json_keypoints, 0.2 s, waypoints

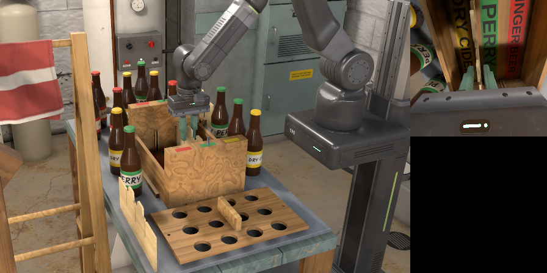R 522 -91 104, 0 0 -100, 100 0 0, 19. Base. Camera 1049 1099 741, -39 -81 -44, -90 43 3
{"arm": {"points": [521.8, -91.3, 223.8, 502.1, -91.0, 103.8, 541.6, -91.1, 103.8]}, "base": [0.0, 0.0, 0.000]}

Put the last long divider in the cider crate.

{"arm": {"points": [522.0, -91.2, 242.1, 502.3, -90.9, 122.1, 541.7, -91.0, 122.1]}}
